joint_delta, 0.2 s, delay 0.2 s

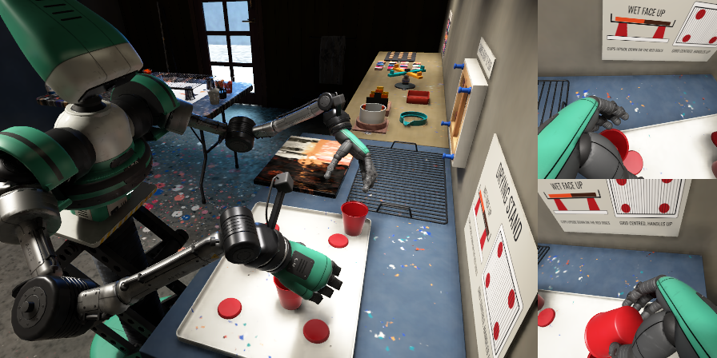R joints 66 38 -35 82 70 -77 51, 632 -159 1000, -13 65 -75, 96 -12 -27, 48, tips 15 16 125, 21 78 125, 4 79 126, -12 73 122, -28 75 109. L joints 65 25 -21 70 61 -83 36, 660 156 1001, -17 -67 -73, -97 -2 25, 89, tips 15 5 124, 21 -98 126, 4 -99 125, -12 -98 122, -28 -99 105. Torso joints 229. Base. Camera 723 -619 1480, -29 80 -52, 95 31 -5

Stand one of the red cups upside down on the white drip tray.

R548488431485403488422485t500506499i500497500m500497500r500500500l500500500 L575489428432432513379500t500500500i500500500m500500500r500500500l500500500 B500500500
